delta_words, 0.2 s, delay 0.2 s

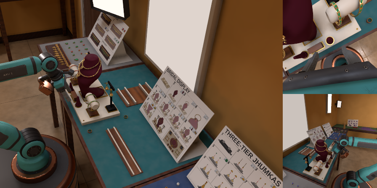R -330 1024 1318, 37 93 7, 18 1 -98, 76. Camera 1125, 4 60 80, 100 -6 0

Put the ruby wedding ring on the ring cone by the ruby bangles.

R right 22 up 6 near 71 cw 17 tipleft 2 close 38
